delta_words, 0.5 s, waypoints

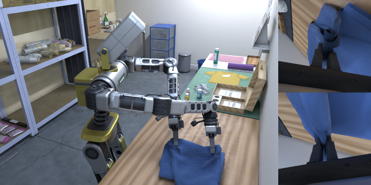R 332 750 890, 2 85 -53, 31 49 81, 9. L 167 753 954, 2 76 -65, 27 63 73, 10. Base. Camera 893, -1 44 90, 100 3 0

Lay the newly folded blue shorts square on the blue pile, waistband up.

R right 18 down 29 away 39 tipaway 1 ccw 2 tipright 3 close 3 L right 20 down 28 away 41 ccw 1 tipright 1 close 3 B500500500
